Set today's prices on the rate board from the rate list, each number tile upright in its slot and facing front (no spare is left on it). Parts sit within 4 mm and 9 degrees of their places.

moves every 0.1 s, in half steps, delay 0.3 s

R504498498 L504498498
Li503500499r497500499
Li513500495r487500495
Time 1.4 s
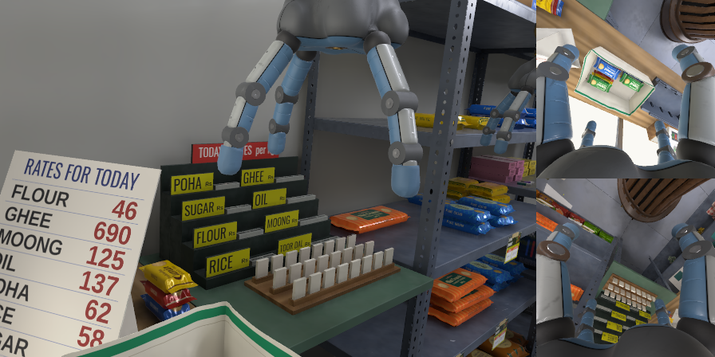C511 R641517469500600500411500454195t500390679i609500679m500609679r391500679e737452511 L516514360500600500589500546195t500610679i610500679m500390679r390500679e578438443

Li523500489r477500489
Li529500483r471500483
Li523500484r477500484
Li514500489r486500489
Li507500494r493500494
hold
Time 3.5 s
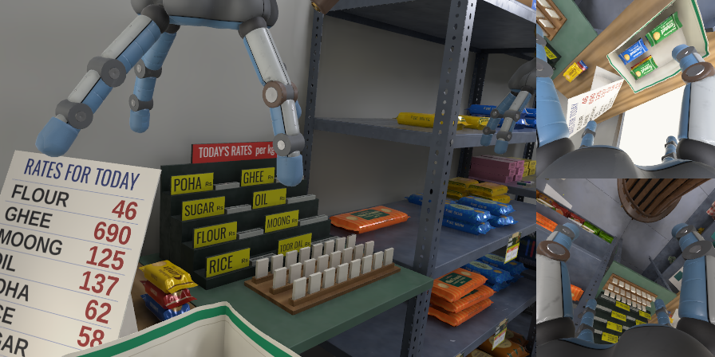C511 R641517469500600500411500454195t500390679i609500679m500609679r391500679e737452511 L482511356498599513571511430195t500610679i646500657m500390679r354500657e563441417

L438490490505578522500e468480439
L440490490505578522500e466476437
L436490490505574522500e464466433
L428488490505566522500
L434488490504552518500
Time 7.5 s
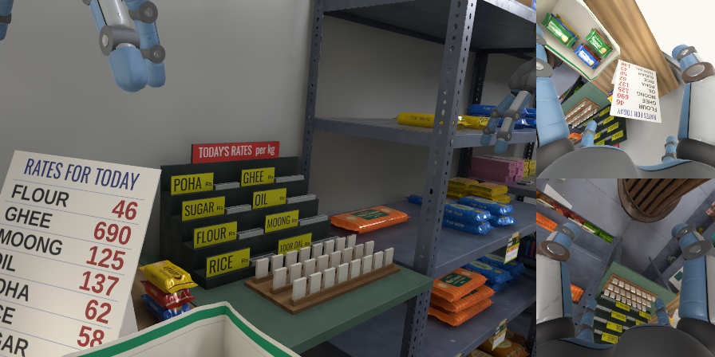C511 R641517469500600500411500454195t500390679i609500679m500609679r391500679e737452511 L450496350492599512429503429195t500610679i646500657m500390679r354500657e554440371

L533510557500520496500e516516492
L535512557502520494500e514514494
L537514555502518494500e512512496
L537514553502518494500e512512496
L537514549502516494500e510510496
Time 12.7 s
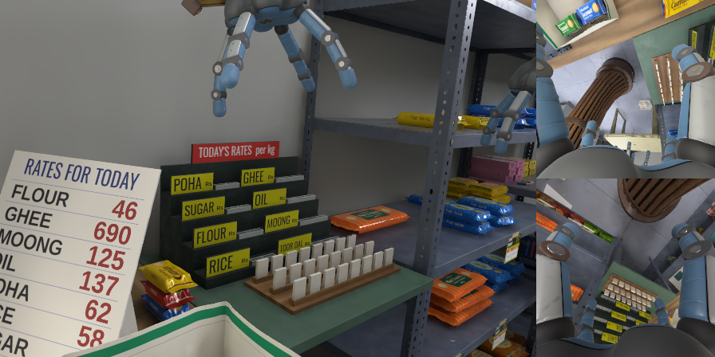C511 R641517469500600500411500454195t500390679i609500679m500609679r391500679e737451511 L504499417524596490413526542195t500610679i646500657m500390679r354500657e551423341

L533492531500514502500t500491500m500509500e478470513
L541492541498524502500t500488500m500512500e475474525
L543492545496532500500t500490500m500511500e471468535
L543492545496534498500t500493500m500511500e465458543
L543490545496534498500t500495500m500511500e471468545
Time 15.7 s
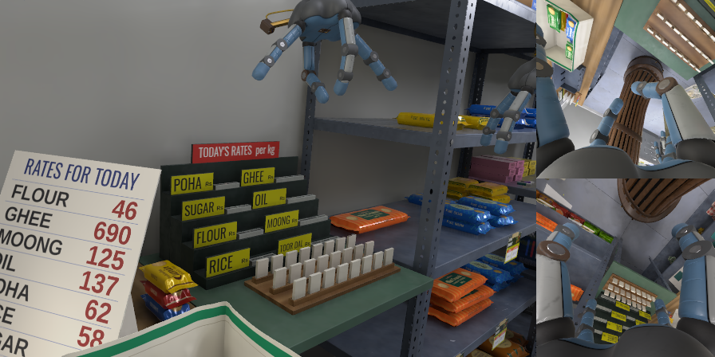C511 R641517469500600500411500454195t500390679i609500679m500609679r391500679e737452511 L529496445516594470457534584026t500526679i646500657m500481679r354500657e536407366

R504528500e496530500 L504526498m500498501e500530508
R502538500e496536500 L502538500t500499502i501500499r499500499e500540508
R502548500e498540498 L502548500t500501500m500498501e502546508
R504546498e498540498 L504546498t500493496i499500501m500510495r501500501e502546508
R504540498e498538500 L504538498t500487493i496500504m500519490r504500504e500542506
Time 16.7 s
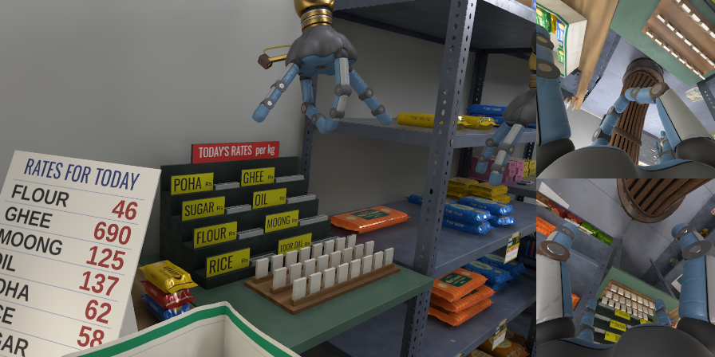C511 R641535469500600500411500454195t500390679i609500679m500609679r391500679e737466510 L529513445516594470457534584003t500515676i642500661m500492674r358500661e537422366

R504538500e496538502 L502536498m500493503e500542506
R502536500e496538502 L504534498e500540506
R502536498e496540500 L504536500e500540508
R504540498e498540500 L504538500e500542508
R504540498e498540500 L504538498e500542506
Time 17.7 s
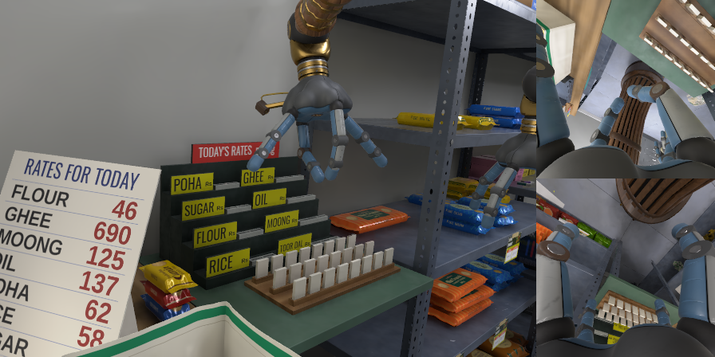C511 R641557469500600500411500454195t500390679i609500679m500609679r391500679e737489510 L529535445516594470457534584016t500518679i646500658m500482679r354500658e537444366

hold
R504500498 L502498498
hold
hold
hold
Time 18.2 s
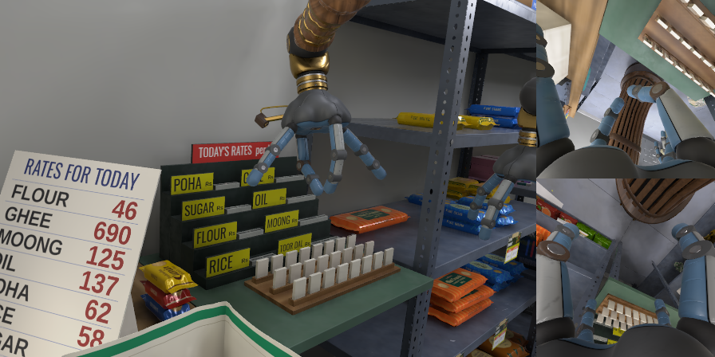C511 R641562469500600500411500454195t500390679i609500679m500609679r391500679e737497511 L529540445516594470457534584016t500518679i646500658m500482679r354500658e536451366

B500501498
B500505487
B501511470
B502518454
B503522443
B503524438
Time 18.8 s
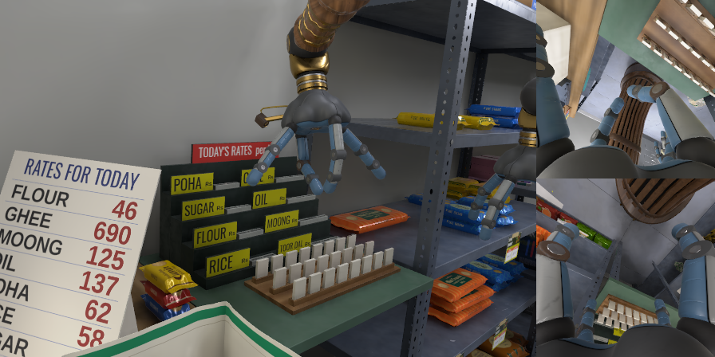C511 R642562469500600500410500456195t500390679i609500679m500609679r391500679e738497510 L529540447515594470458534584016t500518679i646500657m500482679r354500658e535451368

B503523440
B502520448
B501514462
B501507479
hold
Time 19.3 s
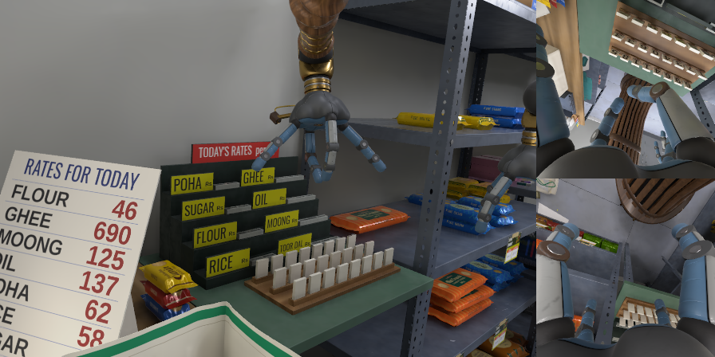C511 R648562477500600500403500475195t500390679i609500679m500609679r391500679e751497497 L534541479509594467476534591016t500518679i646500657m500482679r354500658e524451400

hold
hold
hold
hold
L494516484
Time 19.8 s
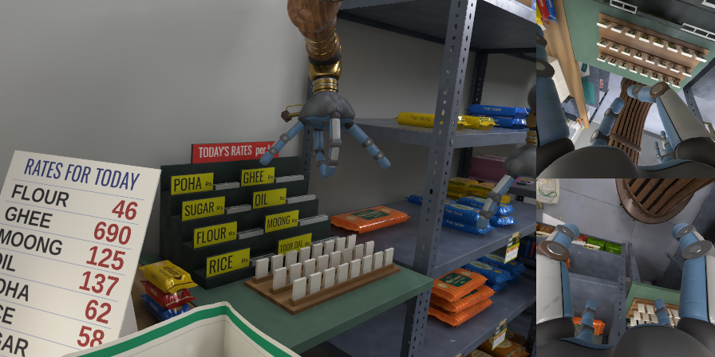C511 R652562480500600500402500482195t500390679i609500679m500609679r391500679e756497492 L538540490506594466483534592016t500518679i646500657m500482679r354500657e521451412

L491534466
L485550450506490504500
L482558442514480508500
L482558440518474510500
L482556442518472512500
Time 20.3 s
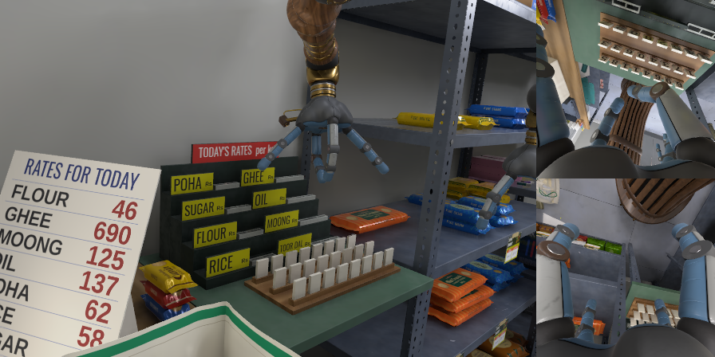C511 R652562480500600500402500482195t500390679i609500679m500609679r391500679e755497492 L536545486506594466483534592016t500518679i646500657m500482679r354500657e521453409

L481554446520470511500
L483556446520470509500
L481556446520470509500e524522413
L481558444520470509500e514496422
L480564439518474506500e500470440
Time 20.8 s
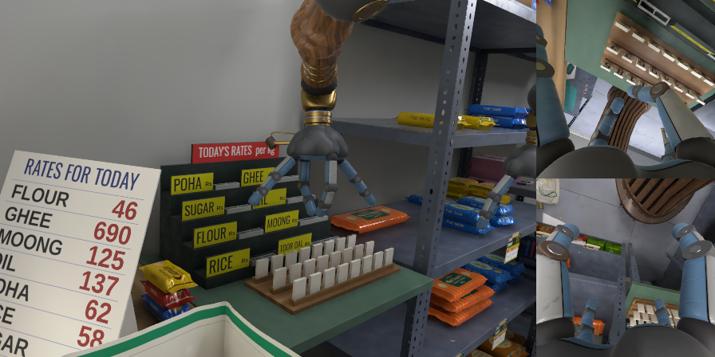C511 R652562479500600500402500482195t500390679i609500679m500609679r391500679e755497492 L530561472504598482459518589016t500518679i646500657m500482679r354500657e525463384

L480568439514482504500e493462460
L481562449508490502500e499484476
L487550464504496500500e506506486
L496528482e506510494
Le502504502
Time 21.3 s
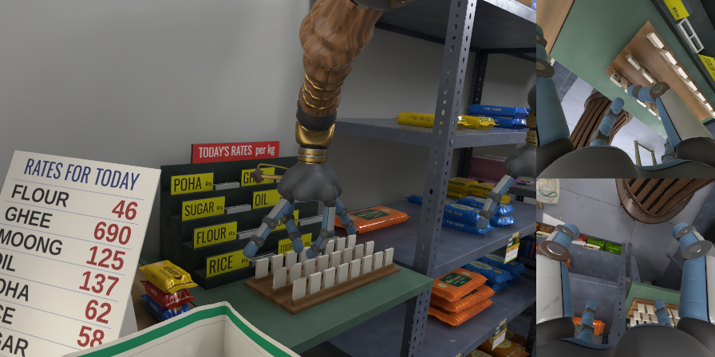C511 R652562480500600500402500482195t500390679i609500679m500609679r391500679e755496492 L524579457500600498437501578016t500518679i646500657m500482679r354500657e528461365

hold
L502496498
hold
hold
hold
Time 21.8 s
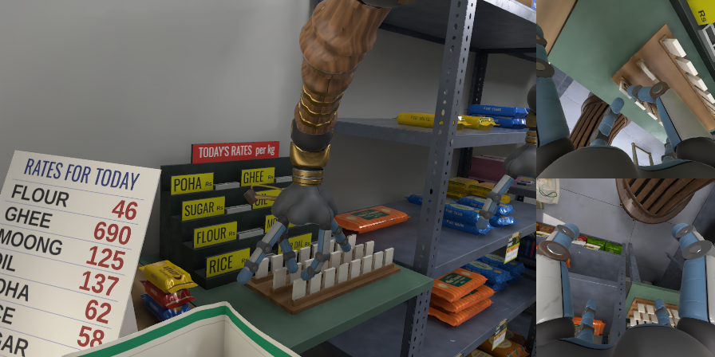C511 R652562480500600500402500482195t500390679i609500679m500609679r391500679e755496492 L523586452500600500436500576016t500518679i646500657m500482679r354500657e529462363

L502498500
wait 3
L506514500
L506528500t500498500m500501500
L506528498t500497499i498500502m500504498r502500502
L502520498t500498500i501500500m500502500r499500500
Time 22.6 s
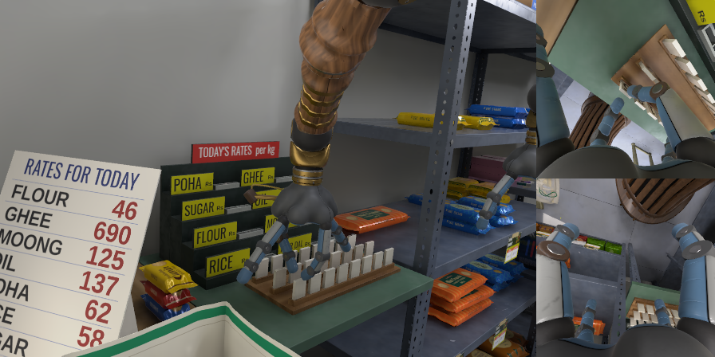C511 R652562480500600500402500482195t500390679i609500679m500609679r391500679e755497492 L522586452500600500436500576016t500518679i646500657m500482679r354500657e529462363

L504510498t500496500m500504500
Lm500503501
Lt500496500m500504500
Lt500496500m500505500
Lt500496500m500505500
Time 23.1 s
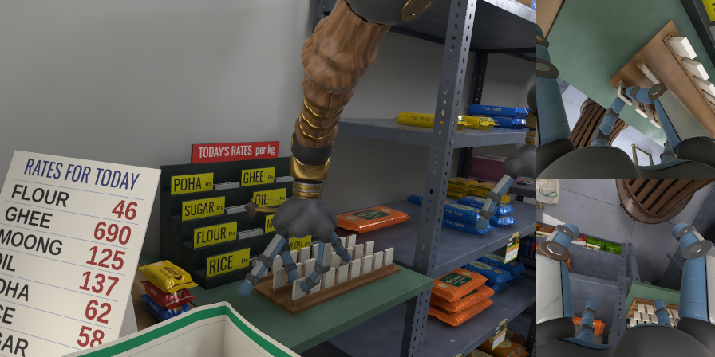C511 R652562480500600500402500482195t500390679i609500679m500609679r391500679e755497492 L523593453500600500436500577009t500514679i646500657m500485679r354500657e530465365

Lt500499499i500500499m500503498r500500499
Lt500497497i497500503m500507495r503500503
Li494500505r506500505
Lt500494498i495500504m500507497r505500504
L502492498i495500504r505500504
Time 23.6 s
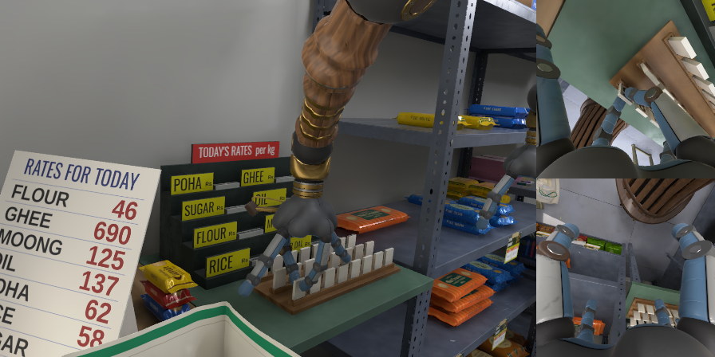C511 R652562480500600500402500482195t500390679i609500679m500609679r391500679e755497492 L523592453500600500436500577004t500512679i644500659m500488680r356500659e530465365

L500476498500498500500i494500504r507500505
L500458500500494500500i494500504m500508496r507500505
L498448510500484500500
L493446520500470502500t500496497i494500504r506500504
L491456526498452500500
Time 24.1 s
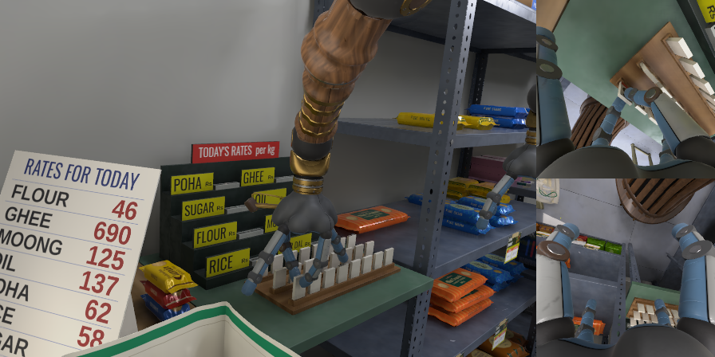C511 R652562480500600500402500482195t500390679i609500679m500609679r391500679e755497492 L523589453500600500435500576003t500511679i635500666m500488680r364500666e530464364

L491470526498438500500i495500503r505500503e498508518
L491480524500426500500e495504520
L489482524500420500500e504514516
L489482524500420500500i499500501r502500501
L491484524500418500500
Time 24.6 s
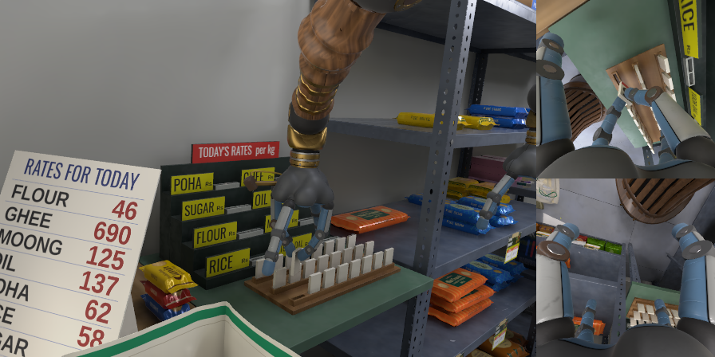C511 R652562480500600500402500482195t500390679i609500679m500609679r391500679e755497492 L521578459500600500409500542003t500511679i628500671m500489679r371500670e529463364

L491486526500418502500
L489488528500418502500
L487490528500418500500
L487492526500418500500
L487494526500418502500
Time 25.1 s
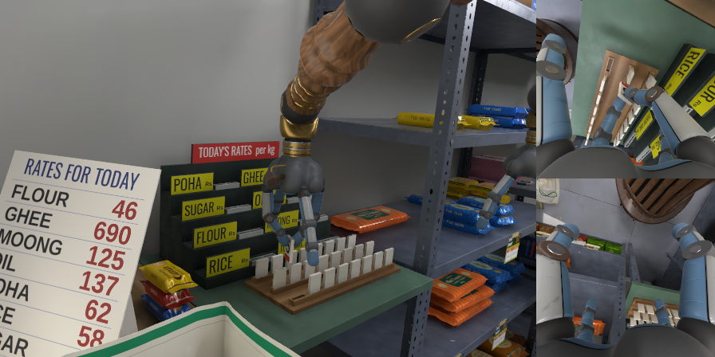C511 R652562480500600500402500482195t500390679i609500679m500609679r391500679e755496492 L517574466500600500406500465003t500511679i627500672m500489679r374500672e532470367

L487496528500418502500e517536530
L485498526500418502500e517534532
L487500526500418502500e519534535
L487502526500416502500e523536537
L487504526500416502500e523534539
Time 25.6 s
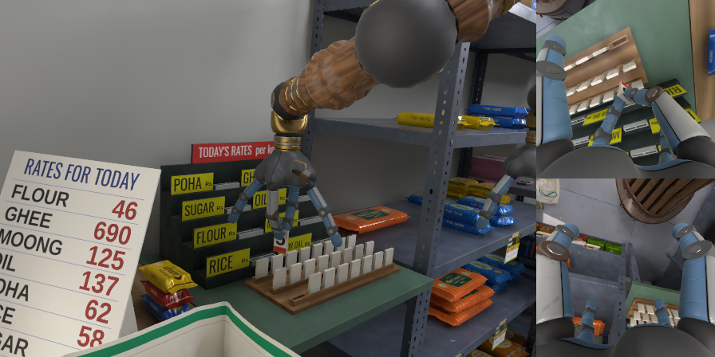C511 R652562480500600500402500482195t500390679i609500679m500609679r391500679e755497492 L513573474501600500459500409003t500511679i627500672m500489679r374500672e538481374

L485506528500418502500e521530543
L481510532500422502500
L473524539500436502500e518526562
L469534545502454502500
L473534539502474502500
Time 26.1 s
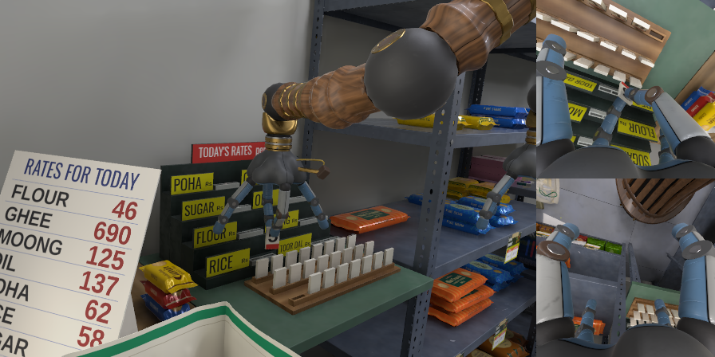C511 R652562480500600500402500482195t500390679i609500679m500609679r391500679e755496492 L508575481501600500537499407003t500511679i627500672m500489679r374500672e544490383

L481526528502488502500
L490512512
hold
L502494498
L504496498500500502500
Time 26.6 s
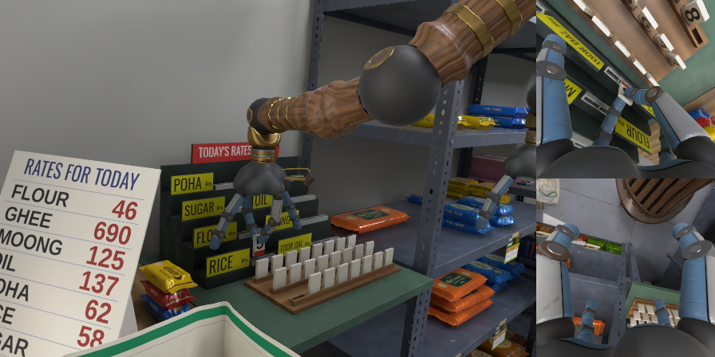C511 R652562480500600500402500482195t500390679i609500679m500609679r391500679e755497492 L501583491501600500565499424003t500511679i627500672m500489679r374500672e546494398

hold
hold
hold
L502502498502500502500
L502506498502498502500
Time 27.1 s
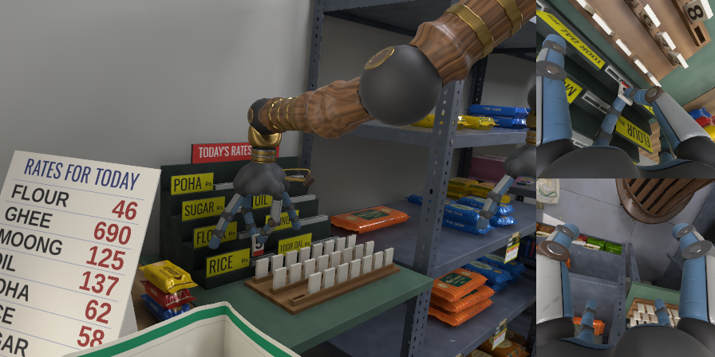C511 R652562480500600500402500482195t500390679i609500679m500609679r391500679e755497492 L501583491500600500564500424003t500511679i627500672m500489679r374500672e546494399

L502508500502498502500
L502508500
L504508498
L504508498
L502508498
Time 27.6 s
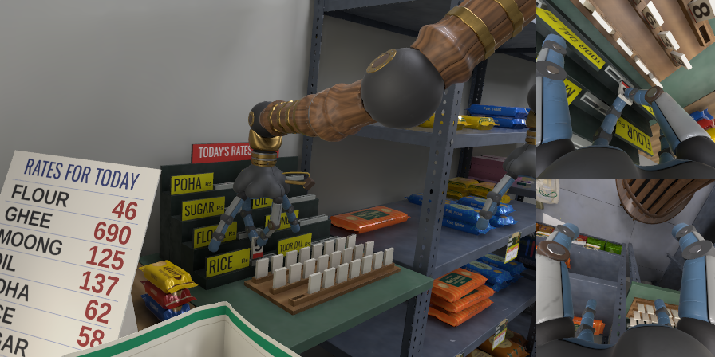C511 R652562480500600500402500482195t500390679i609500679m500609679r391500679e755497492 L501585492499600501565501424003t500511679i627500672m500489679r374500672e547495398

L502504498
hold
Lt500496498i501500499
hold
hold
Li499500500
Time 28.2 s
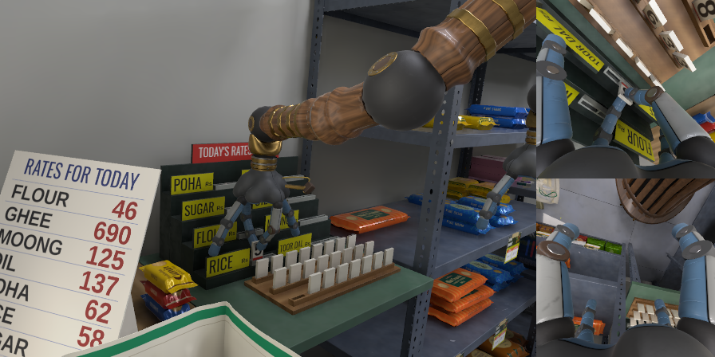C511 R652562480500600500402500482195t500390679i609500679m500609679r391500679e755497492 L501588492499600501565502424003t500511679i627500672m500489679r374500672e547495399

Lt500497499m500504498
Lt500499500i500500501m500501500
Lt500501500m500499500
Lt500502500i500500501m500498500
Lt500503499i499500500m500498499
Lt500503499m500497499
Li498500501
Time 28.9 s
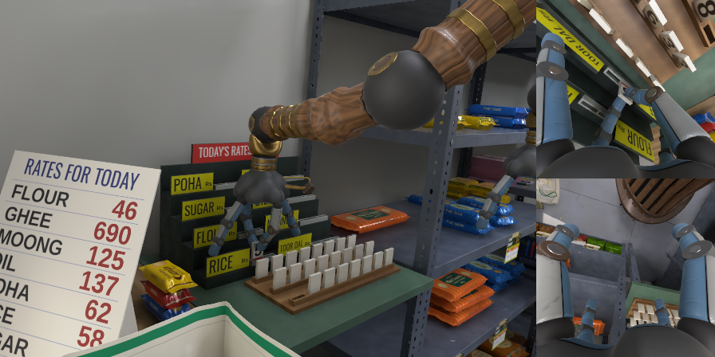C511 R652562480500600500402500482195t500390679i609500679m500609679r391500679e755497492 L501588492499600501565502424005t500512680i629500671m500487680r374500672e547495399

Lt500501500i501500499m500498500
L502488498t500503500i505500496m500496500r494500497
L504466496500502500500i511500492m500497500r493500495
L512448488500510500500t500502500i515500489r485500489
L525444475500522500500i512500491r488500490e491490464
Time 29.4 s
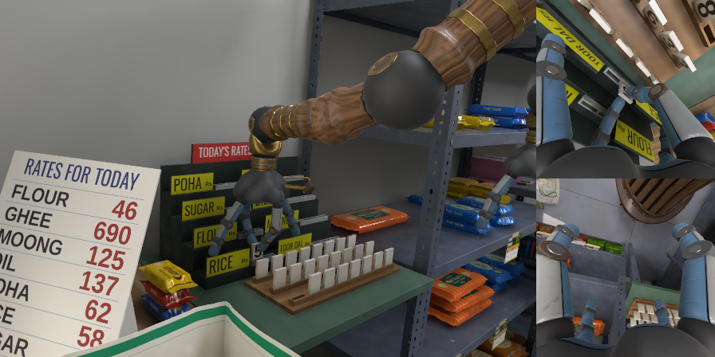C511 R652562480500600500402500482195t500390679i609500679m500609679r391500679e755497492 L501587492499600501565502424011t500516679i628500671m500485679r373500672e547495399

L533454467500538500500i508500493r489500491e489488456
L531472467498556500500i504500496r494500495e487484462
L527488473498570500500i503500498r496500497e483480472
L525494477498580500500e479474475
L525498477498586498500e475470477
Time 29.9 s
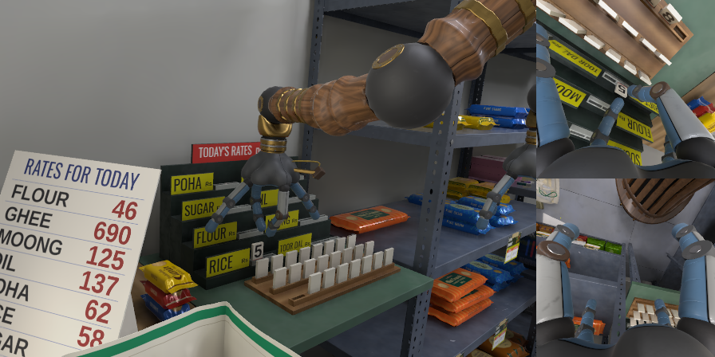C511 R652562480500600500402500482195t500390679i609500679m500609679r391500679e755496492 L506576486498600502547502412017t500518679i643500660m500482679r357500660e546494390

L525498475498588498500e475468477
L525498475498588500500e475466479
L525500475498586500500e474464481
L525502475498586498500
L523502475500588498500
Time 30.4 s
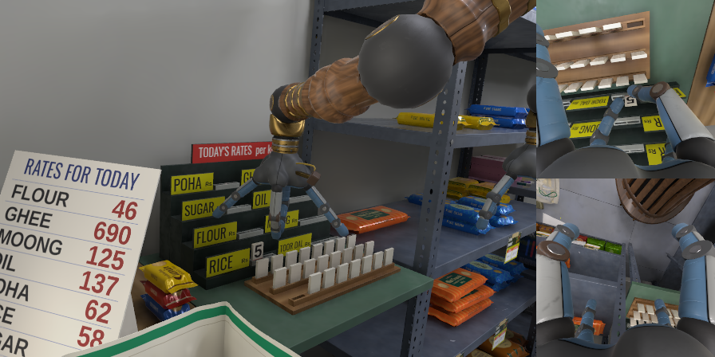C511 R652562480500600500402500482195t500390679i609500679m500609679r391500679e755497492 L512575480499600501469501405017t500518679i646500658m500482679r354500657e541487381

L523504477500588500500
L525504477500586500500
L525504477498586500500
L523506477498586500500
L523508477500588498500
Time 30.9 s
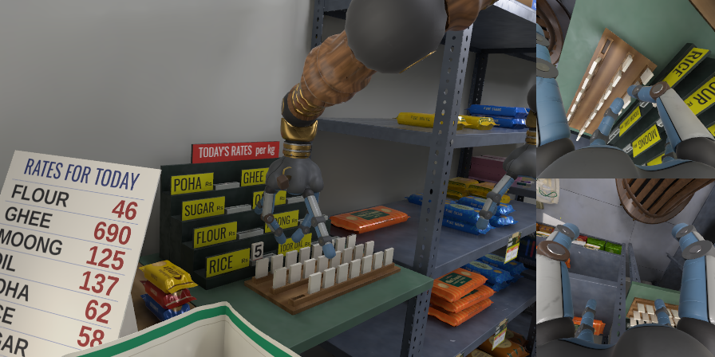C511 R652562480500600500402500482195t500390679i609500679m500609679r391500679e755497492 L518577474499600501408500460017t500518679i646500658m500482679r354500657e535477374

L523508477500588498500e474454503
L527510475500586500500e476456505
L531514469500580500500e484468502
L535520465500566498500
L533528465500542500500
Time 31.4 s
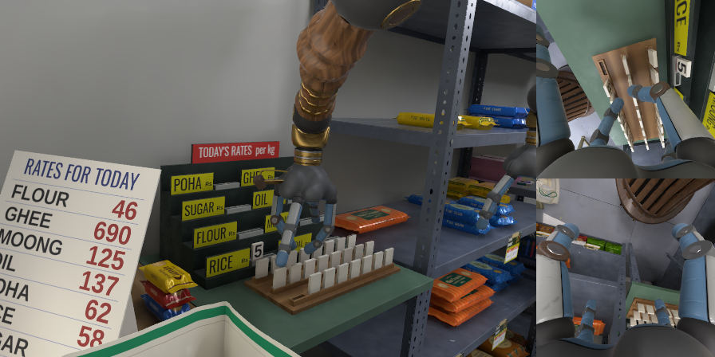C511 R652562480500600500402500482195t500390679i609500679m500609679r391500679e755497492 L524579468500600500409499541017t500518679i646500658m500482679r354500657e528466373

L527526473500520500500
L514512486
hold
L502498500500500500500
hold
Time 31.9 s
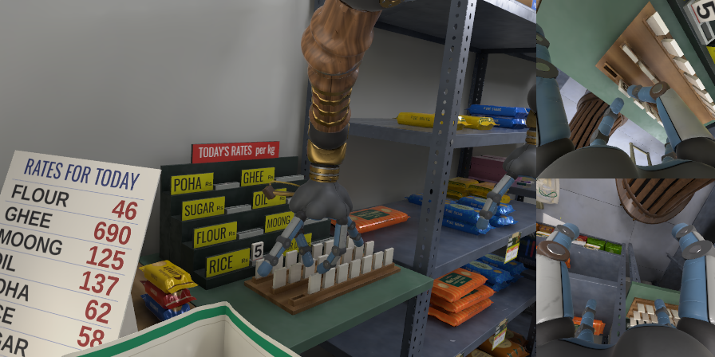C511 R652562480500600500402500482195t500390679i609500679m500609679r391500679e755497492 L532586460500600500436500576017t500518679i646500658m500482679r354500657e526461371

hold
L502514498
L504528498t500498500m500502500
L504528498t500497499i499500501m500505498r502500502
L502520498t500498500i500500499m500502500r500500501
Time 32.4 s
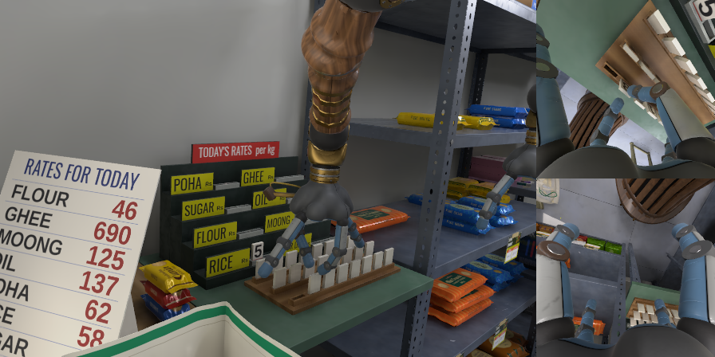C511 R652562480500600500402500482195t500390679i609500679m500609679r391500679e755497492 L532586460500600500436500577017t500518679i646500658m500482679r354500657e526461371

L502510498t500496500m500505500
hold
L502498498500500500500t500496500m500505500
Lt500496500m500505500r499500499
Lt500498500m500503500
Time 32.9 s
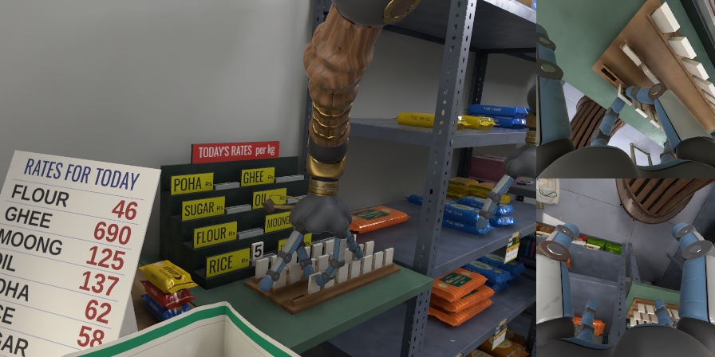C511 R652562480500600500402500482195t500390679i609500679m500609679r391500679e755497492 L532593460500600500436500576009t500514679i642500661m500486679r354500658e528465372

Lt500498498i504500496m500505497r500500499
L502498498t500497497i501500499m500507495r503500503
Lt500495497i498500501m500508495r505500504
L502496498i498500502m500507497r505500504
L502492498i498500501r505500504
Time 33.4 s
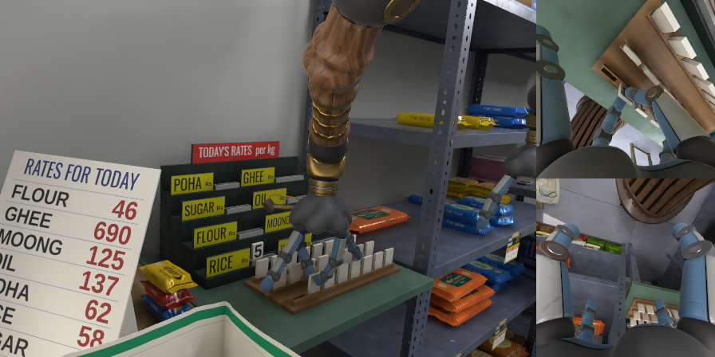C511 R652562480500600500402500482195t500390679i609500679m500609679r391500679e755497492 L532592460500600500436500576004t500512679i640500663m500489679r357500660e528465372

L502476498500498500500t500495498r507500505
L500460500498494500500
L496448510498484500500
L491446522500470500500i504500497r505500503
L491458524500452500500
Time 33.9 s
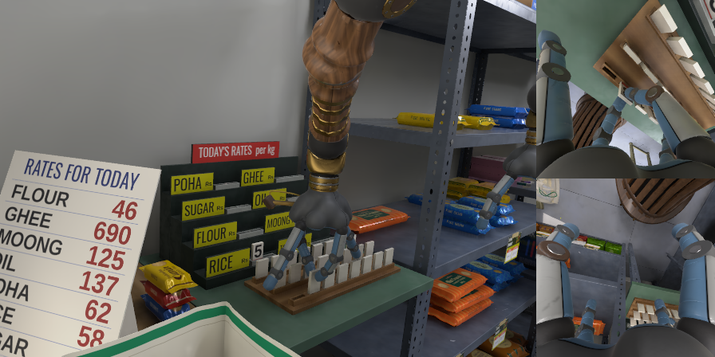C511 R652562480500600500402500482195t500390679i609500679m500609679r391500679e755497492 L532589460501600500435500576003t500512679i631500669m500489679r365500666e527464371

L489472524500438500500m500508496r505500503
L489480524500426500500r504500503
L487482524500420502500
L487484524500418502500
L489486524500418500500r501500500
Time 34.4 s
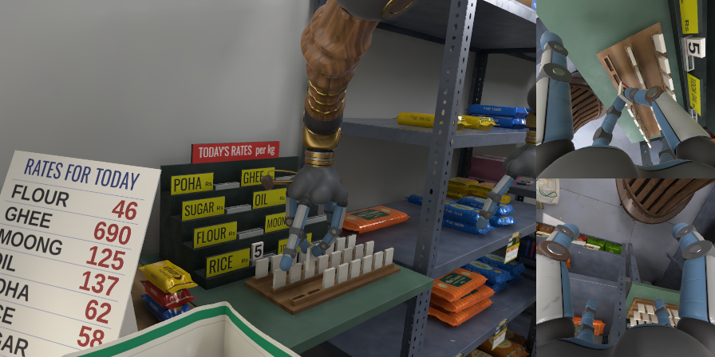C511 R652562480500600500402500482195t500390679i609500679m500609679r391500679e755497492 L529578466501600500409501542003t500511679i631500670m500489680r371500670e527464371

L489488524500418500500r499500499
L487490526500418502500
L487490526500418502500r501500500
L485492526500418500500
L485496526500418500500
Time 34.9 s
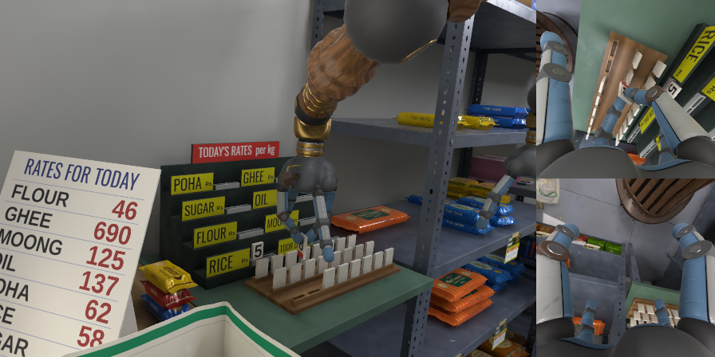C511 R652562480500600500402500482195t500390679i609500679m500609679r391500679e755497492 L525575473501600500406501465003t500511679i631500670m500489680r373500671e534475372

L485498526500418502500
L487498526500418502500
L487500526500418502500
L485504524500418502500
L485506524500416502500e523530539
